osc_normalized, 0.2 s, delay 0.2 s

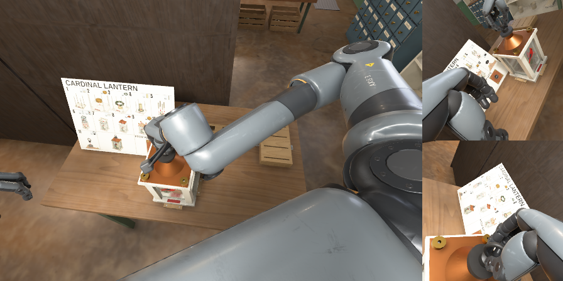R 413 -13 1132, 2 2 -100, 95 32 3, 5, tips 14 37 121, 24 57 124, 6 60 124, -14 42 57. L 384 330 1167, 0 0 -100, -50 87 1, 45, tips 17 -16 123, 26 -77 125, 6 -77 125, -13 -40 66. Base. Head -23 57. Camera 113 -26 1594, 50 -21 -84, -39 -92 0

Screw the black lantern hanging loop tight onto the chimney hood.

[0.001, 0.002, -0.004, 0.004, -0.001, -0.293, 1.00, 0.000, 0.000, 0.000, 0.000, 0.000, 0.000, 0.000, 0.000, 0.000, 0.000, 0.000, 0.000, 0.000, 0.000, 0.000, 0.000, 0.000, 0.000, 0.07, 0.000, 0.000, 0.000, 0.000, 0.000, 0.000, 0.000, 0.000, 0.000, 0.000, 0.000, 0.000, 0.000, 0.000, 0.000, 0.000, 0.000]
